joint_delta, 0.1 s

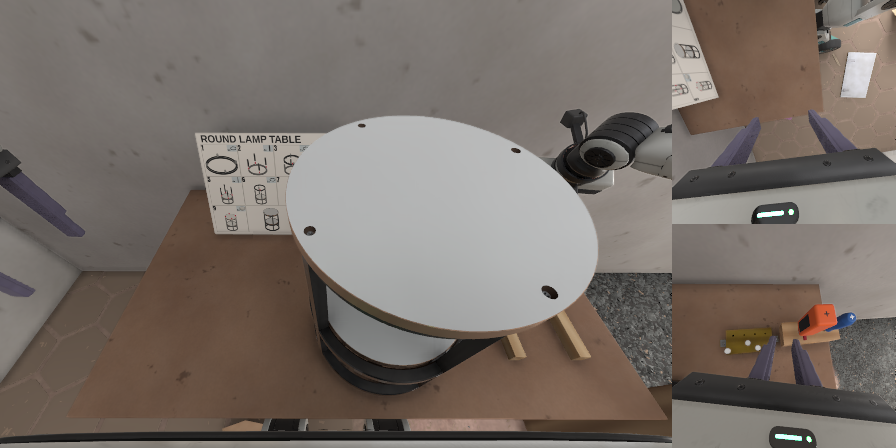R joints 98 65 -112 93 67 -59 50, 581 -447 819, 45 -19 -87, -24 -97 9, 29. L joints 85 86 -68 116 97 -106 -62, 348 421 932, 0 0 -100, -100 4 0, 90. Torso joints 279. Base. Head 0 50. Camera 147 0 1244, 64 0 -77, 0 -100 0

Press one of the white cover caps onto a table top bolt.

R435424513379588509482500 L500500500500500500500500 B500500500
